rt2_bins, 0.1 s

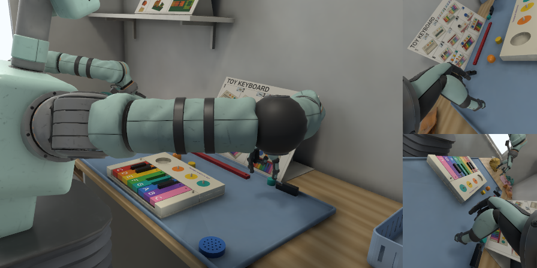R 550 -248 109, 1 -7 -100, -14 99 -7, 37, tips 13 6 105, 13 73 106, 6 37 62. L 512 282 115, -1 0 -100, -84 54 1, 39, tips 12 -4 105, 12 -75 106, 5 -37 62. Base. Camera -96 -758 474, 61 72 -32, 77 -64 4

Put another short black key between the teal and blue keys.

0 132 128 128 119 129 102 139 128 128 128 128 128 128 128 128 128 145 122 124 128 129 154 130 128 128 128 128 128 128 128 128 128 128 128 128
